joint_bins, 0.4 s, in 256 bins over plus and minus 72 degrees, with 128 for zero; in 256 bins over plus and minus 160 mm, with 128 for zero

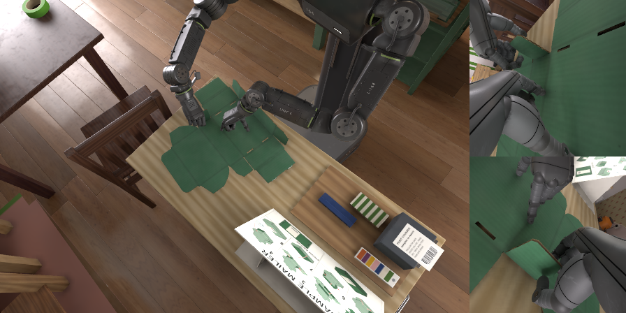R joints 56 35 -66 69 93 -57 -68, 590 -152 28, 16 -2 -99, 11 99 0, 8, tips 15 25 91, 15 53 91, 5 36 63, -9 34 55, -18 33 50. L joints 42 15 -69 95 16 -69 19, 508 -40 13, 21 23 -95, -69 72 2, 61, tips 13 11 103, 13 -89 104, 5 -37 62, -8 -33 56, -18 -33 50. Torso joints 731. Base. Camera 779 454 1071, -17 -36 -92, -75 65 -11

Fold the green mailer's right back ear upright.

128 127 128 126 128 128 127 25 128 128 128 128 128 128 128 128 128 128 128 128 128 128 128 127 127 128 125 128 131 128 194 128 128 128 128 128 128 128 128 128 128 128 128 128 128 128 128 128 128 128
